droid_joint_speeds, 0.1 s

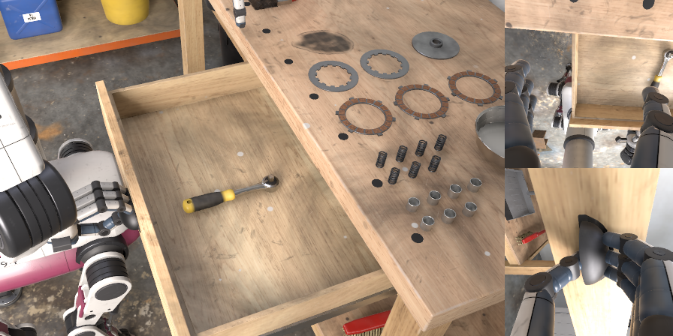R joints 16 41 57 88 -72 107 -40, 232 -269 40, 99 0 -11, 11 0 99, 16, tips 0 -10 145, 23 24 146, 0 23 146, -23 23 146. L joints 109 -1 48 79 122 56 -28, 531 -12 274, 0 0 -100, 0 -100 0, 126, tips 0 76 145, 23 -74 147, 0 -74 147, -23 -74 147. Torso joints 315. Camera 199 -941 844, 27 63 -73, 93 -37 3

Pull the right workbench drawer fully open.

[0.00, 0.00, 0.00, 0.00, 0.00, 0.00, 0.00, 0.99, 0.000, -0.080, 0.040, 0.000, 0.010, 0.010, 0.000, 0.020, 0.010, 0.000, 0.020, 0.010, 0.00, 0.00, 0.00, 0.00, 0.00, 0.00, 0.00, 0.00, 0.000, 0.000, 0.000, 0.000, 0.000, 0.000, 0.000, 0.000, 0.000, 0.000, 0.000, 0.000, 0.000]
